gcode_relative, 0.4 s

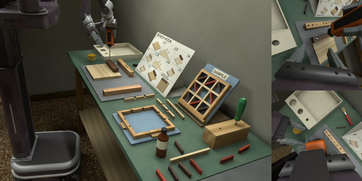R 453 154 228, 15 47 -87, 96 -28 1, 46. L 388 211 153, 44 -55 -71, -31 -84 45, 75. Base. Camera 318 -1434 637, 18 87 -45, 98 -17 6

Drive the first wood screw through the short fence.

T1 G91 G1 X0.0 Y0.0 Z0.0 A0.0 B0.0 C0.0 S36.3
